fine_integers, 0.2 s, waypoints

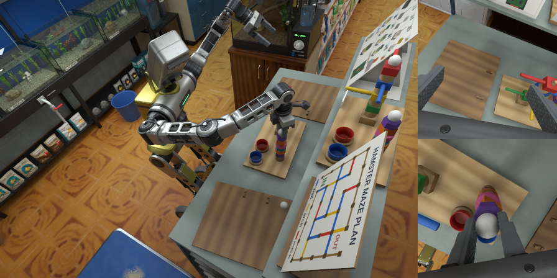R 568 -57 203, 4 2 -100, 57 -82 1, 28. L 433 319 407, 77 0 -64, 1 -100 0, 110. Base. Camera 647 -769 1010, -34 57 -75, 92 35 -16
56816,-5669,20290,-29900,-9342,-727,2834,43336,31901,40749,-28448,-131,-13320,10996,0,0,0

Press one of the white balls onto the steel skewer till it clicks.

56825,-5670,19737,-29896,-9341,-676,1873,43393,31893,40748,-28451,-132,-13312,10996,0,-2,-2
